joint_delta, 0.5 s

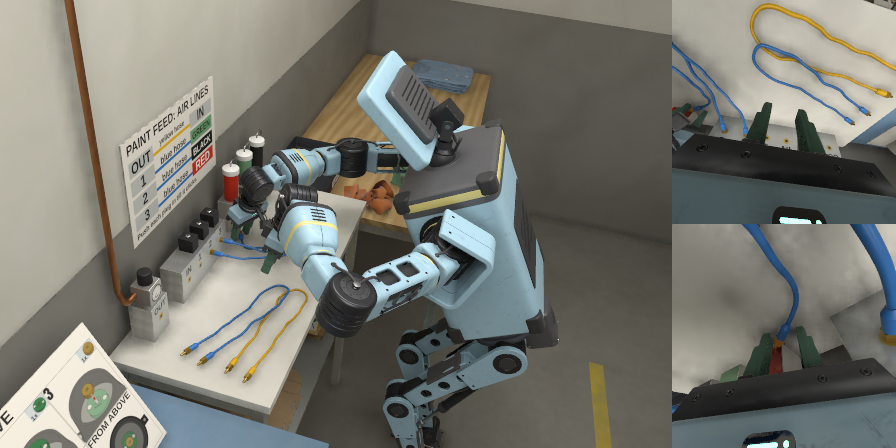R joints 117 -14 -88 42 69 -86 80, 643 67 18, 29 -13 -95, 40 91 0, 34. L joints 141 65 -96 124 90 -88 58, 468 297 131, 30 1 -95, 1 100 1, 34. Torso joints 379. Base. Camera 75 1374 1059, 18 -80 -57, -96 -27 8

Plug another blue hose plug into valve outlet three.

R494502499503495504502500 L500500500499500500499500 B500500500
